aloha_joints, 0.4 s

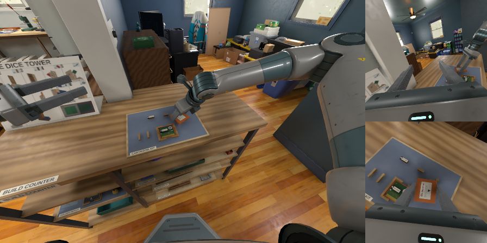R joints 106 29 -108 122 -113 57 63, 592 -10 52, 42 33 -85, 63 -78 0, 69. L joints 8 52 31 136 -92 57 -8, 523 339 266, 79 -61 -7, -61 -78 -12, 88. Torso joints 625. Camera 135 -3 471, 70 -4 -72, -5 -100 0
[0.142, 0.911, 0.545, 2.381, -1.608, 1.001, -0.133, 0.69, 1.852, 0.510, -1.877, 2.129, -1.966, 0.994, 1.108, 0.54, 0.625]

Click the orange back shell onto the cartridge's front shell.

[0.144, 0.913, 0.544, 2.381, -1.608, 1.000, -0.131, 0.69, 1.858, 0.372, -1.851, 2.163, -2.028, 1.252, 1.604, 0.46, 0.624]
